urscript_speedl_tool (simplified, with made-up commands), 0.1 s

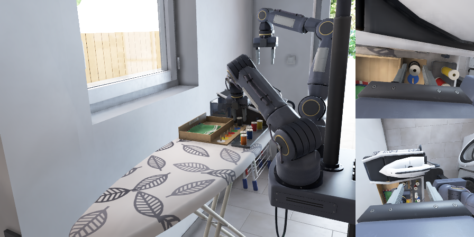R 435 153 1575, 0 100 0, 87 0 -49, 60. L 296 428 1521, 14 97 22, 87 -1 -50, 41. Base. Camera 1399, -1 26 96, 100 5 0

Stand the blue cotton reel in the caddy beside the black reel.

right: speedl(in_tool([0.000, 0.000, 0.000, 0.00, 0.00, 0.00]), a=5)
right: rq_move(116)
left: speedl(in_tool([0.014, 0.001, -0.052, 0.00, 0.00, 0.00]), a=5)
left: rq_move(160)
set_base([0.000, 0.000, 0.00])
